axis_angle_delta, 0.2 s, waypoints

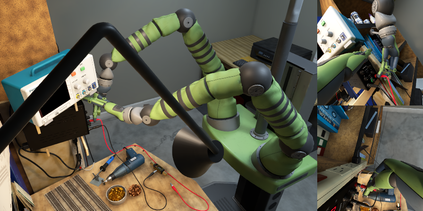R 705 -268 1146, 43 69 -58, 0 -64 -76, 3, tips 17 28 146, 15 58 144, 6 34 81. L 694 -202 1163, 44 -46 -77, -52 57 -63, 36, tips 63 -122 85, 27 -162 112, 4 -183 106. Camera 871 675 1848, -37 -73 -57, -89 45 0

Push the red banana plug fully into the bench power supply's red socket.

right position: 0.0 -0.1 -0.1; rotation: -0.22 -0.18 0.96 0.7; gripper: 0.0; thumb: 0.0 2.2 -0.3; index: 0.2 -2.1 -0.8; middle: 0.0 0.0 -0.2
left position: -0.4 0.3 -2.3; rotation: 0.65 0.76 0.01 5.0; gripper: 2.1; thumb: 0.0 0.0 0.0; index: 0.0 0.0 0.0; middle: 0.1 3.8 3.6
